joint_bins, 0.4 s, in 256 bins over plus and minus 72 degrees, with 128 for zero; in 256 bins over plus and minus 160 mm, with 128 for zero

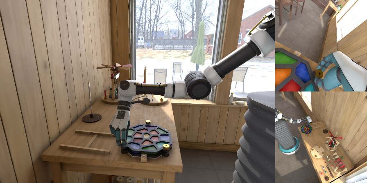R joints 40 18 51 50 -85 -80, 548 -299 58, 0 0 -100, 37 93 0, 21, tips 15 26 124, 24 62 126, 6 62 125, -10 43 56, -22 42 51. Torso joints 461. Base. Camera 578 369 489, -13 -95 -29, -99 14 0

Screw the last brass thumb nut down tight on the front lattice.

104 127 165 113 151 188 17 128 128 128 128 128 128 128 128 128 128 128 128 128 128 128 128 128 128 128
